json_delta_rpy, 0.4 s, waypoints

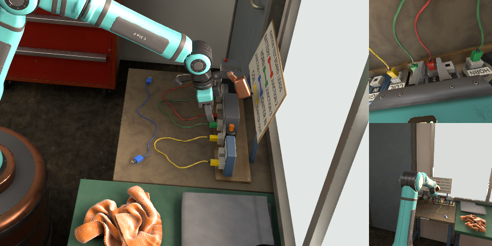R 849 7 54, 28 0 -96, 1 100 0, 30. Camera 672 -1550 1312, 5 77 -64, 99 2 10

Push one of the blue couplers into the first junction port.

{"arm": {"position": {"x": -13.8, "y": 6.5, "z": 24.5}, "rotation": {"roll": 0.0, "pitch": 0.1, "yaw": 8.1}}}
